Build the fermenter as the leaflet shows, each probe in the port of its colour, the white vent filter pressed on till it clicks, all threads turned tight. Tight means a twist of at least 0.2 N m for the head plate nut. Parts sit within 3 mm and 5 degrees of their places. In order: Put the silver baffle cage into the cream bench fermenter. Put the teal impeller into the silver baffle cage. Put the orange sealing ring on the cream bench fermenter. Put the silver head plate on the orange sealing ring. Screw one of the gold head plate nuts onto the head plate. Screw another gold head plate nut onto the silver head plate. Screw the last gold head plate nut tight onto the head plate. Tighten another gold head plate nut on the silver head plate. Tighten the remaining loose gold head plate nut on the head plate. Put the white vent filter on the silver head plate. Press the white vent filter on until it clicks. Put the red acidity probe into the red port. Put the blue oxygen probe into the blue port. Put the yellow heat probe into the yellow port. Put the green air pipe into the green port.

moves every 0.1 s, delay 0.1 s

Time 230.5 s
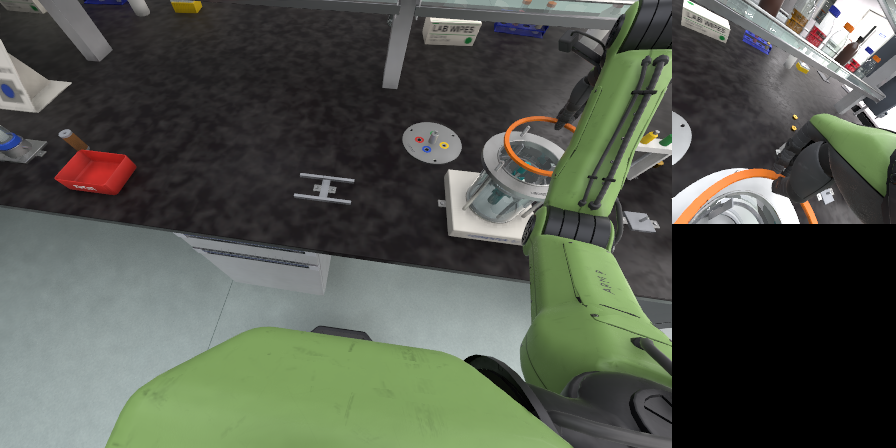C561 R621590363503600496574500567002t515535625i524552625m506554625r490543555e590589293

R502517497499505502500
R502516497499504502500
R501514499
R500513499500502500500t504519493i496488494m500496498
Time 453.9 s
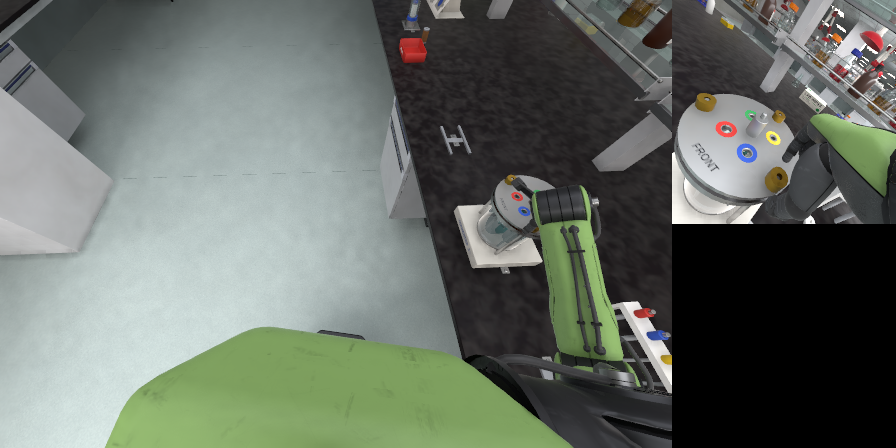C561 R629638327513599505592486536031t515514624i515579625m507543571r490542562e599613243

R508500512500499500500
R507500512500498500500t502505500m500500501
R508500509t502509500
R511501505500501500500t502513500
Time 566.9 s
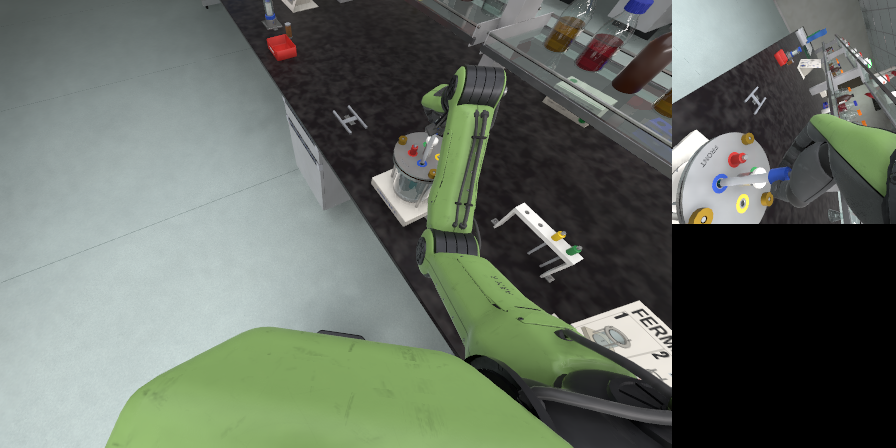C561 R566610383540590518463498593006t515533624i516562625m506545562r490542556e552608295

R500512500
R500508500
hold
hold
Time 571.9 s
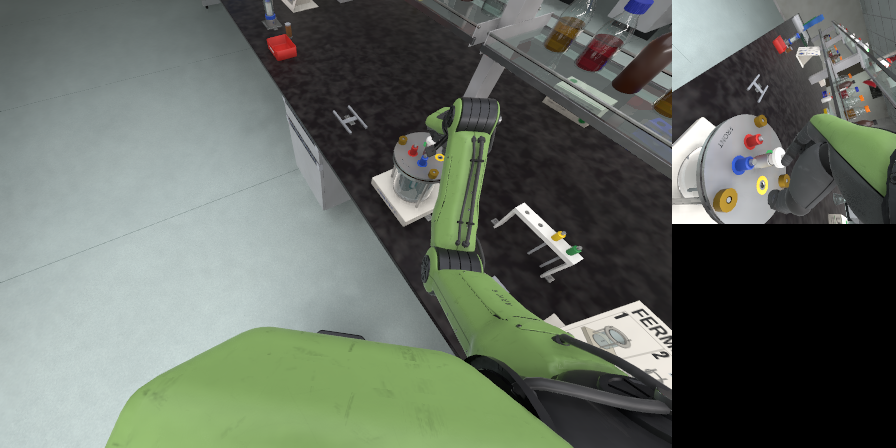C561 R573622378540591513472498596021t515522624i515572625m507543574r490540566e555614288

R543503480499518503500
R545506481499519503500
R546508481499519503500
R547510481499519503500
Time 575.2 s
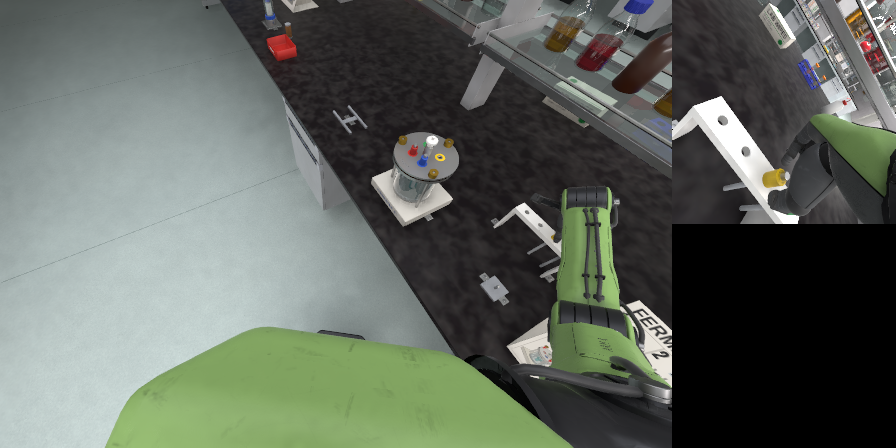C561 R660658330520594474579500561021t515521624i515572625m507543574r490540566e600607261

hold
hold
hold
Rt500505500i500495500
hold
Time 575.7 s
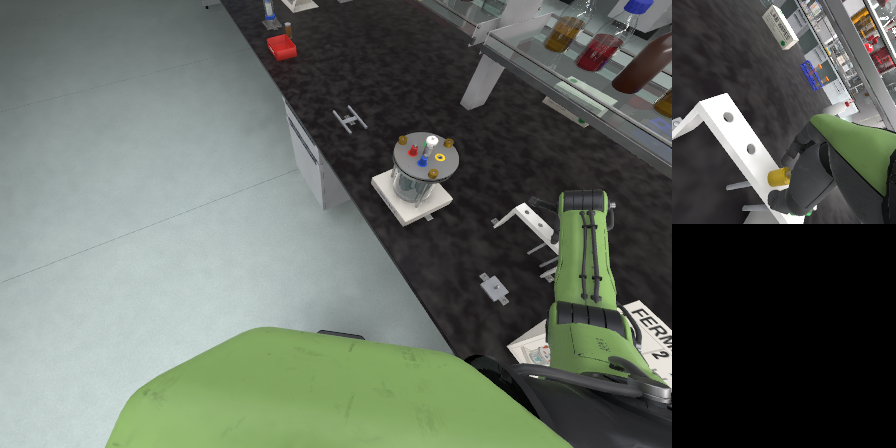C561 R660659330520595474579500562021t515522624i515572625m507543574r490540566e599608261

Rt500505500i500495500
Rt500504500i500494500
Rt500504500i500495500
Rt500504500i500494500
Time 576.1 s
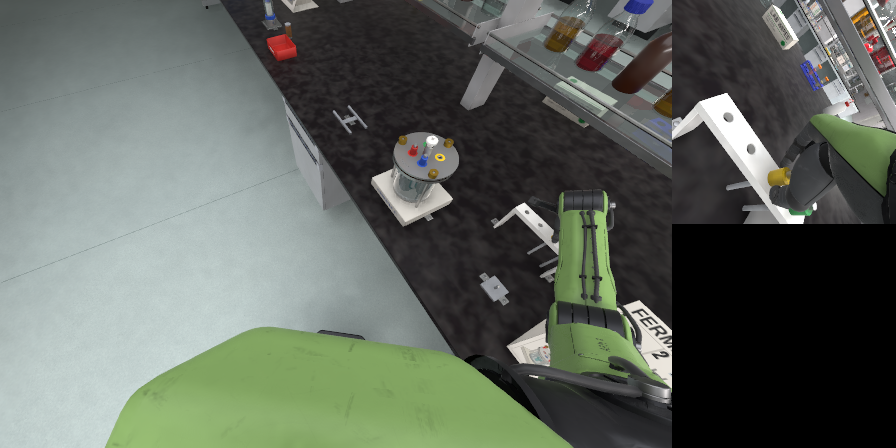C561 R660659330520595474579500562012t515527624i515566626m507543574r490540566e599608260

Rt500504500i501494500
Rt500504500i501494500
Rt500502499i500496498
Rt501509497i501490496m500500498r500500498
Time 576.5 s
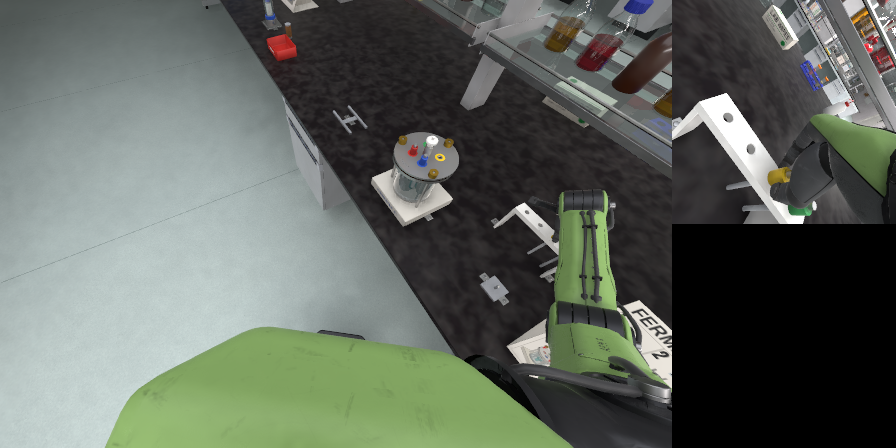C561 R660659330520595474579500562007t515530625i516561626m507543574r490540566e599608261

Rt502516495i503485494m500500497r500500497
Rt502518495i503485495
Rm500500497r500500497
Ri502484495m500500497r500500497
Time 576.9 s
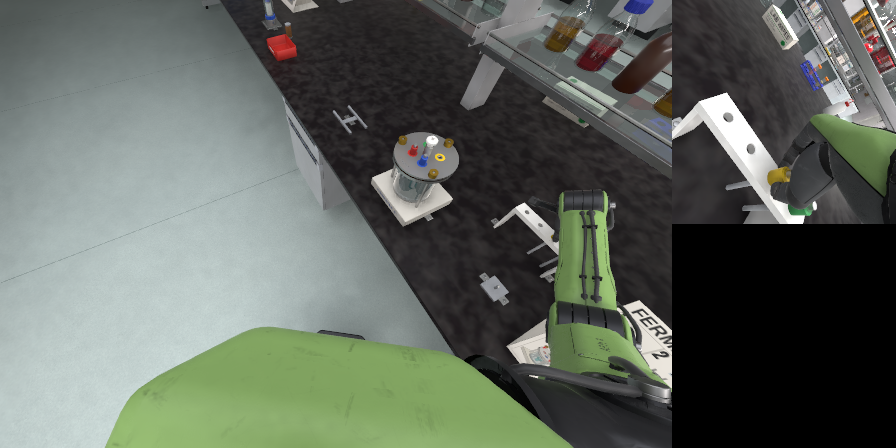C561 R660659330520595474579500562006t515531624i517560625m507543571r490540563e599608260

R500496500500501500500t502515495i502484494m500500497
R500490500500502500500i502483494m500500497r500500497
R501482500500504500500
R500475500500505500500i502484494m500500497r500501497
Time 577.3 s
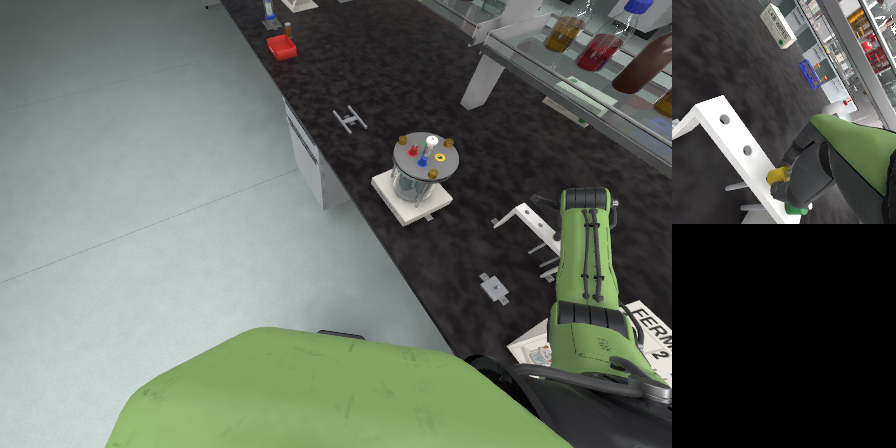C561 R660657330520595474580500560006t515531624i516560625m507544567r490540560e599608260

R500466501500507500500
R500458501500508500500t502516495m500500497r500501498
R501453500500508500500
R500453500500507500500m500501498r500501498
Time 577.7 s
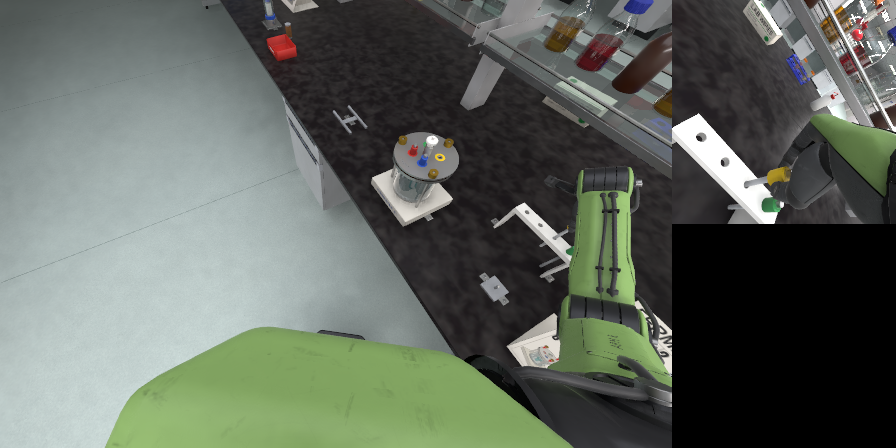C561 R660643330517595473586500552006t515531624i516560625m507544564r490541557e602604262

R500458499500505500500
R500466499499503500500
R500477500499502500500
hold
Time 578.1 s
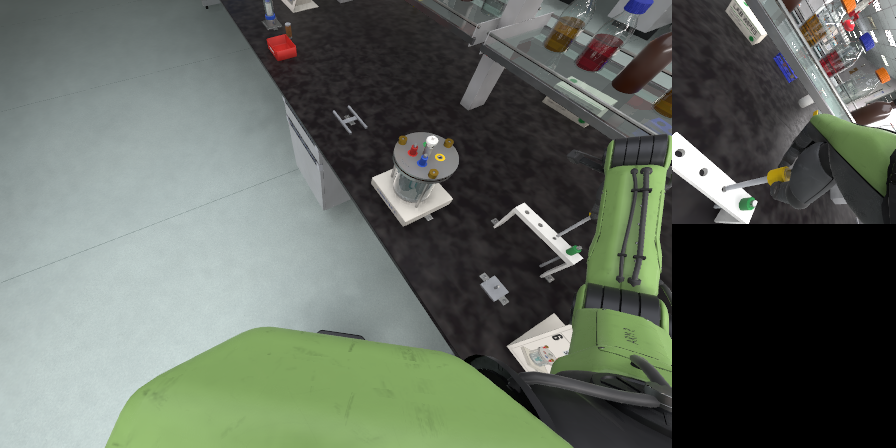C561 R660627330515595471589500546006t515531624i516560625m507545563r490542556e605599265

hold
R500500499
hold
R499495501
R498487503500499499500
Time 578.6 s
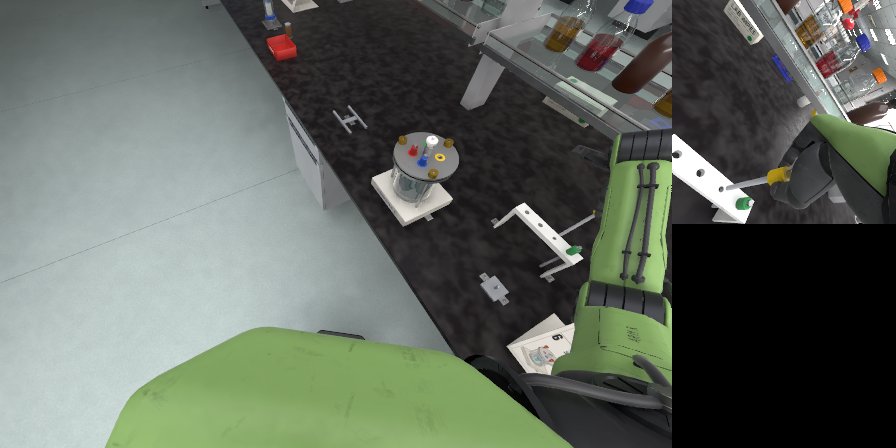C561 R660625330515595471589500546006t515531624i516560625m507545563r490542556e605598266

R496476505500498499500
R494466506500497499500
R493460507500496499500
R491458507500495499500
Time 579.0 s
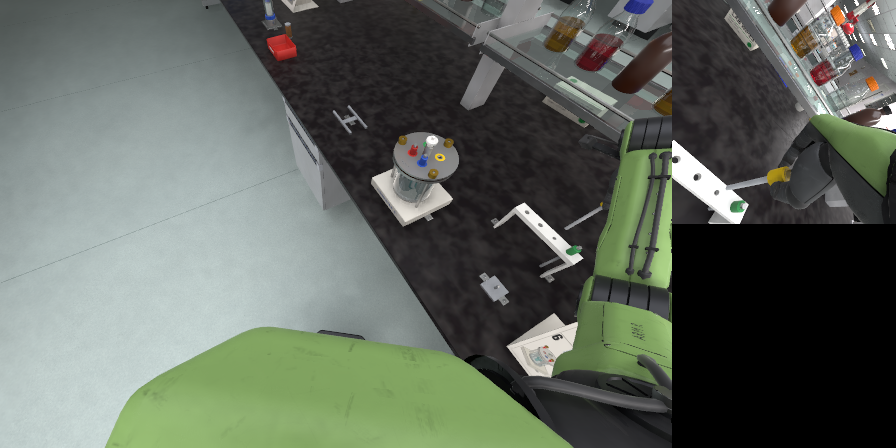C561 R659617332516595472588499548006t515531624i516560625m507545563r490542556e606596268

R491463506500495500500
R492472505500496500500
R494483504500497500500
R497492502
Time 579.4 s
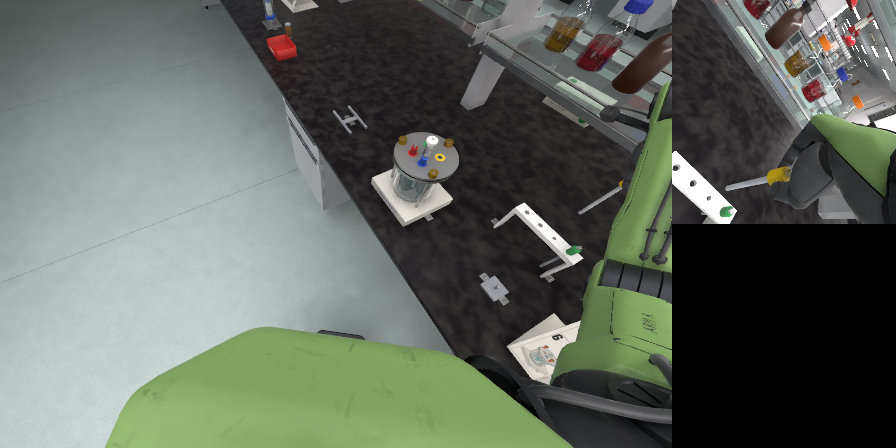C561 R656602334519594473584498554006t515531624i516560625m507545563r490542556e607591272

hold
hold
hold
B500500504
B500500515
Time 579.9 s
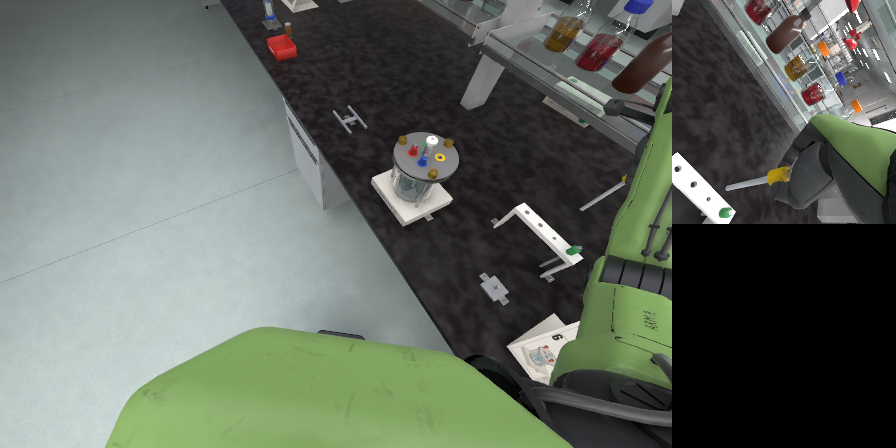C561 R655600335519594473584498555006t515531624i516560625m507545563r490542556e607591273

B500500531
R498500501 B500500548
R497500502 B500500561
B500500570
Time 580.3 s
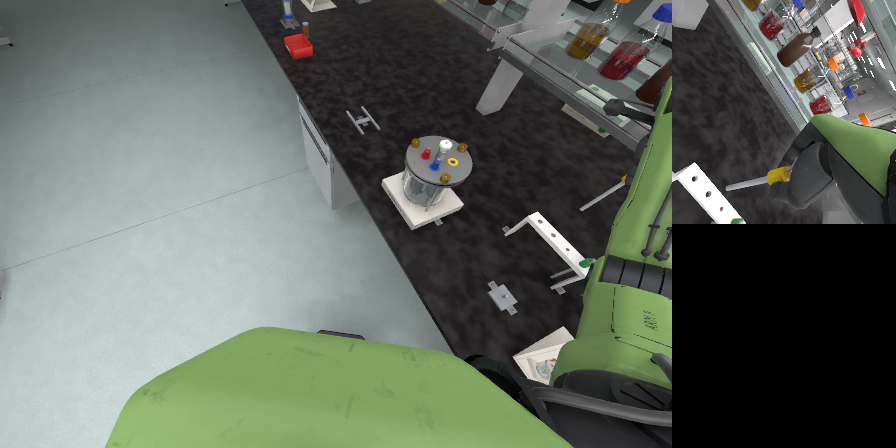C561 R655600335519595474584498555006t515531624i516560625m507545563r490542556e606591273

R499499501 B500500574
R499499500500500500500 B500500573
B500500568
B500500560
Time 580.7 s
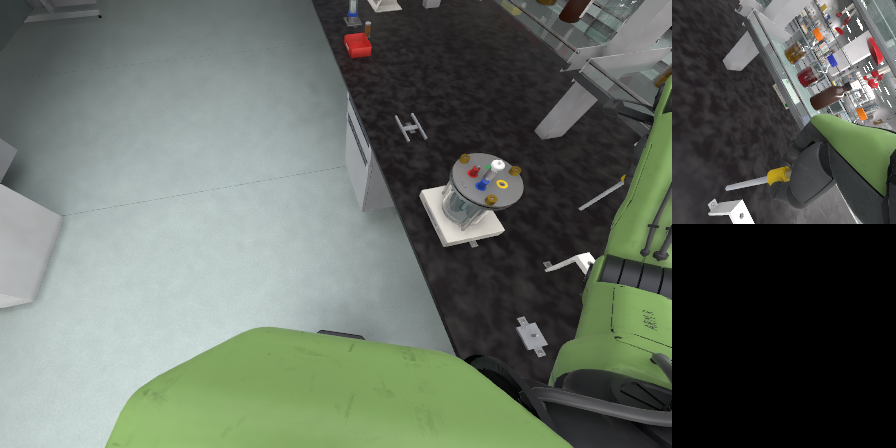C561 R654600335519595474584499555006t515531624i516560625m507545563r490542556e606591273

Rt503516495r500501500 B500500547
R501499499 B500500532
B500500514
R502500498
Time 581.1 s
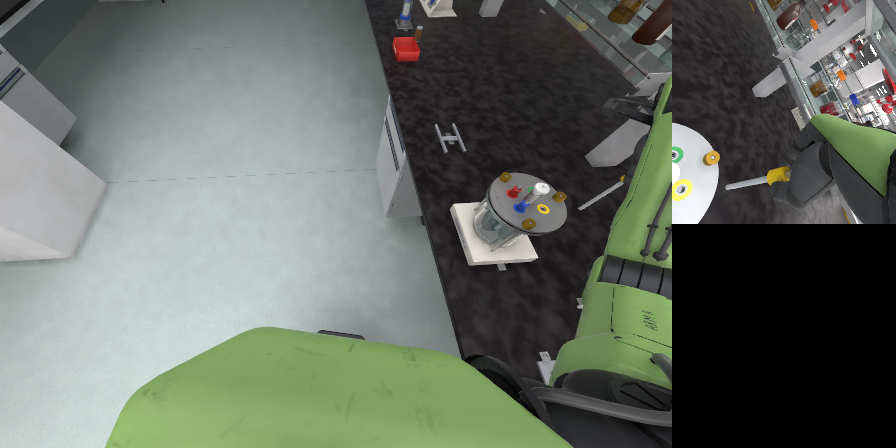C561 R654600335519595473584499555006t516531624i516560625m507545563r490543556e606591274

hold
hold
hold
hold
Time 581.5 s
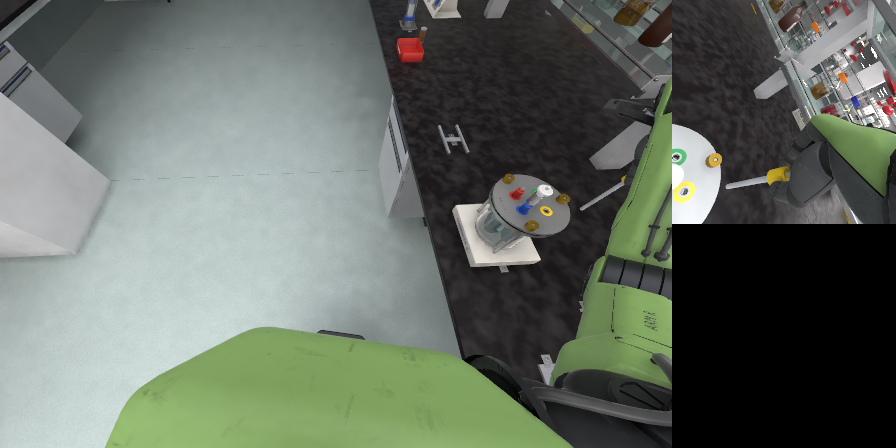C561 R655600335519594473584498555006t517531624i516560625m507545563r490543556e606591273

R493499503500498500500
R486499506500495500500
R479500509500493500500
R476500511500492500500
